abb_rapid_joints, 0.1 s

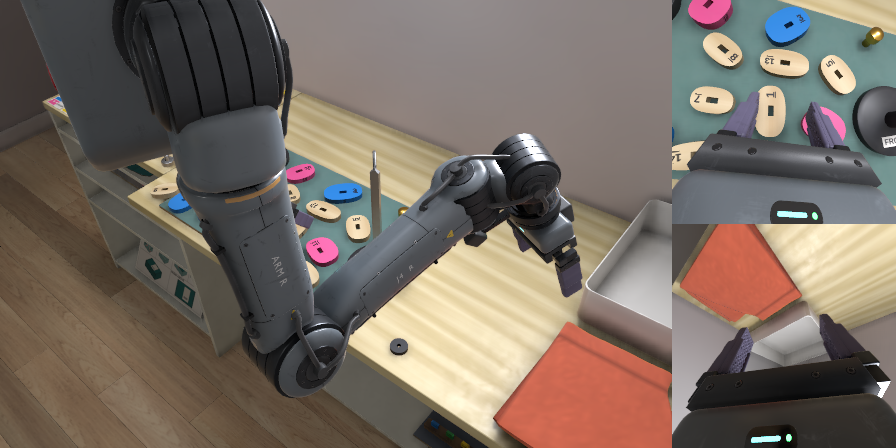R joints -2 6 -15 113 28 -90 -12, 468 -215 286, 34 0 -94, 0 100 0, 94. L joints 4 45 -97 93 67 -52 -110, 223 312 74, 58 31 -76, 47 -88 0, 66. Torso joints 747. Base. Camera -22 -716 948, 24 72 -65, 93 -37 -7
T_ROB_R: MoveAbsJ [-1.8,6.4,-14.7,112.9,28.3,-90.4,-12.2], vmax, fine, tool0;
T_ROB_R: g_MoveTo 94.0;
T_ROB_L: MoveAbsJ [3.8,45.1,-96.8,92.8,66.7,-52.3,-110.2], vmax, fine, tool0;
T_ROB_L: g_MoveTo 66.5;
Set_torso [746.6];
Set_base [0.0,0.0,0.0];

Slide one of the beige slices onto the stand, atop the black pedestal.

T_ROB_L: MoveAbsJ [2.1,43.3,-94.4,89.1,66.0,-54.4,-105.3], vmax, fine, tool0;
Set_base [0.1,0.1,0.0];
